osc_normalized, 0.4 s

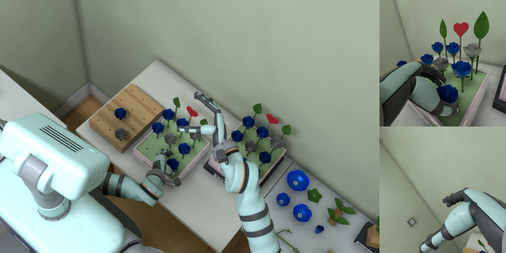R 371 -68 591, -24 96 -10, 96 26 12, 81, tips 13 -10 103, 18 89 104, 3 90 105. L 427 -10 109, 61 -23 -76, -50 -86 -14, 50, tips 13 -8 104, 18 -71 106, 3 -71 105. Base. Camera -125 -348 1537, 43 23 -87, 63 -77 10

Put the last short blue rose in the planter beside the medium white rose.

[0.000, 0.000, 0.000, 0.000, 0.000, 0.000, -1.00, 0.000, 0.000, 0.000, 0.000, 0.000, 0.000, 0.000, 0.000, 0.000, -0.133, 0.186, 0.182, 0.000, 0.000, 0.000, -0.33, 0.000, 0.006, 0.000, 0.000, -0.010, 0.000, 0.000, 0.000, 0.000, 0.000, 0.000, 0.000]
